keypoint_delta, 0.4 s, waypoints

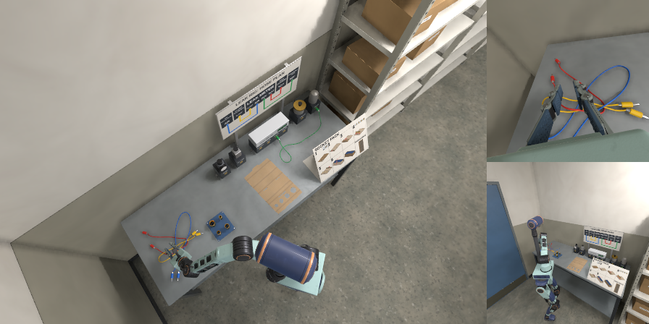R -530 1731 180, -63 62 47, 59 0 80, 29. Base. Camera 2737, -5 92 38, 100 6 0

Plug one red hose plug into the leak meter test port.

R501499501500500499500500499 B454532500
